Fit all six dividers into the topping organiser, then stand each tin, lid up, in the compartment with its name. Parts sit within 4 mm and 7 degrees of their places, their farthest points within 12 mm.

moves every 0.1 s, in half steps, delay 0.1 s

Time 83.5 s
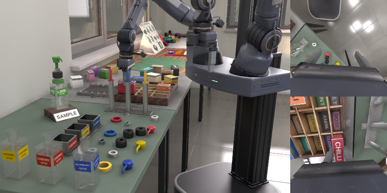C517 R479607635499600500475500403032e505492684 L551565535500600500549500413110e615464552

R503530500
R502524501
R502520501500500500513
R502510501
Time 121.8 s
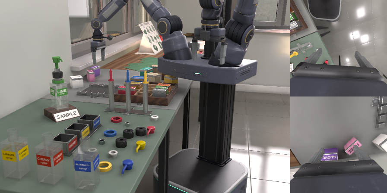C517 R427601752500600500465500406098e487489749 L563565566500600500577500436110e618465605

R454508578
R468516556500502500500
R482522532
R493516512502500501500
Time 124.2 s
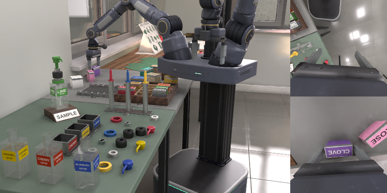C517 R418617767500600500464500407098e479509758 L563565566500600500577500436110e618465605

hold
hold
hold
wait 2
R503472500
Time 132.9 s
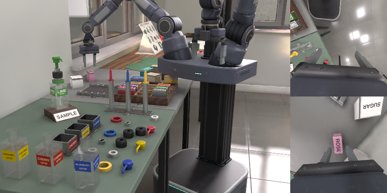C517 R416606736500600500407500463047e475495742 L563565566500600500577500436110e618465605

hold
hold
hold
R502524501
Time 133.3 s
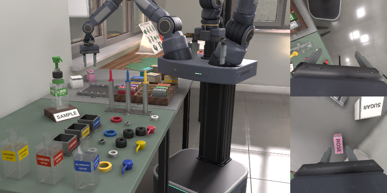C517 R417605736500600500407499463047e476495742 L563565566500600500577500436110e618465605

R503550502
R504558501e480540512
R503542502500500500500
R503522502
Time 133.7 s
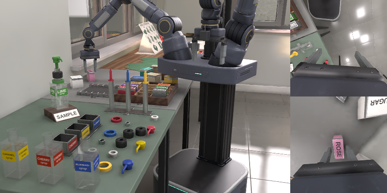C517 R417615736500600500407500463047e473500743 L563565566500600500577500436110e618465605

R503506500
R501498498500500500500
R503498500500500500480
hold
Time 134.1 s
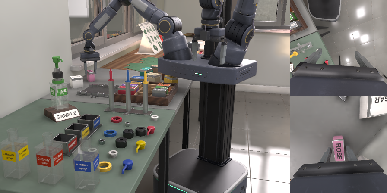C517 R417617736500600500407500463047e472502744 L563565566500600500577500436110e618465605

hold
R502498501
hold
hold
hold
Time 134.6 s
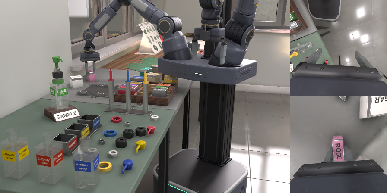C517 R417617736500600500407500463032e472502744 L563565566500600500577500436110e618465605

hold
R502474501
R503446500
R504414498
R511398489500498500500
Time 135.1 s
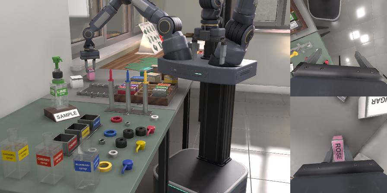C517 R417612737500600500407500463032e474499743 L563565566500600500577500436110e618465605

R532404459500492500500
R558424426500486500500e548430472
R577456403500480500500e543440468
R585482396498476499500e533456468
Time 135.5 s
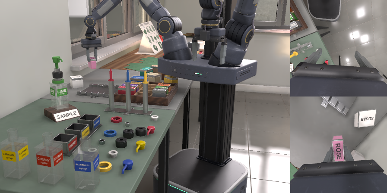C517 R423594728500600500409500458032e483485738 L563565566500600500577500436110e618465605

R590496390498472499500e524466466
R587498390500472500500e518472468
R589498387500470500500
R588498389498468499500
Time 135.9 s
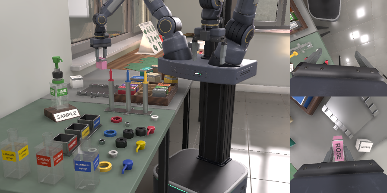C517 R440592706500600500419500442032e489476731 L563565566500600500577500436110e618465605

R587498390498466499500
R587498390500466500500
R588498389500466500500e479506468
R588498389498468499500
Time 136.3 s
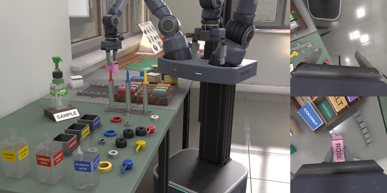C517 R458592684500600500435500424032e489474724 L564565566500600500577500436110e618465605

R587498393498468499500
R588498391498468499500
R587498390498472499500e456526427
R587500390500474500500e453532414
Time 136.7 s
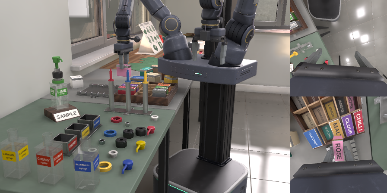C517 R476592661500600500454500411032e482476714 L564565566500600500577500436110e618465605

R584502393500476500500e460536402
R583506398498478499500e472536394
R569520412498484499500e479540397
R555536431498490499500e485542406
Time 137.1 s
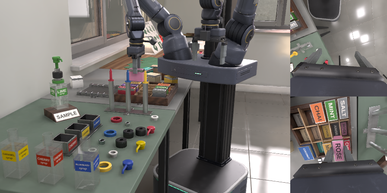C517 R493593638500600500470500405032e474483695 L564565566500600500577500436110e618465605

R531546464e488540432
R511542489e490528461
R502526501e492518484
R499512504
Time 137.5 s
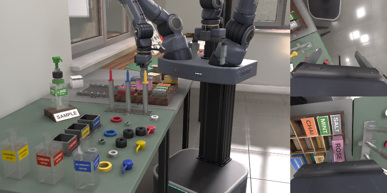C517 R500601629501600500474500403032e471491680 L564565566500600500577500436110e618464605

hold
hold
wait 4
R499498502
hold
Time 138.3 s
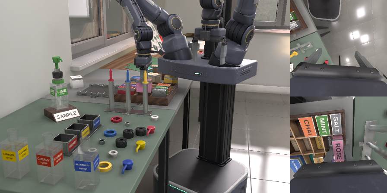C517 R500603629501600500474500403032e471492679 L564565566500600500577500436110e618465605

hold
hold
R502506501
R500516503500498503500
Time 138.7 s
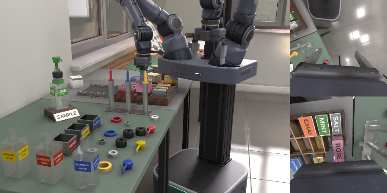C517 R500603629501600500474500403032e471492679 L564565566500600500577500436110e618465605

R499526502
R499530502500500500500
R502532501
R502530501
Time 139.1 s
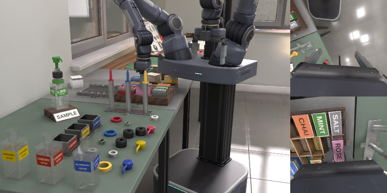C517 R500609629500600500475500403032e470494676 L564565566500600500577500436110e618465605

R502524501
R502518501500500500513
R502510501
R500504503
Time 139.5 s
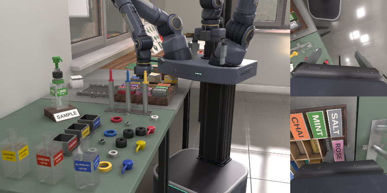C517 R500614629500600500475500403032e469498673 L564565566500600500577500436110e618465605

hold
hold
hold
R502474501
R496448505499500502532e507470533
